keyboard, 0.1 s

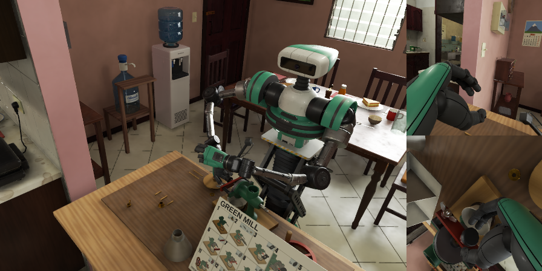R 153 887 1063, 59 -5 -80, -26 93 -25, 40, tips 15 19 125, 24 74 126, 6 74 125, -10 40 62, -21 39 56. L 31 704 1018, -38 52 77, 85 52 7, 30, tips 15 -24 125, 23 -69 126, 6 -70 126, -10 -40 66, -21 -39 60. Base. Camera 1026, 2 52 85, 100 -4 0

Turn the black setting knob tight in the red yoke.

R> k3 j4 x1 L> x1
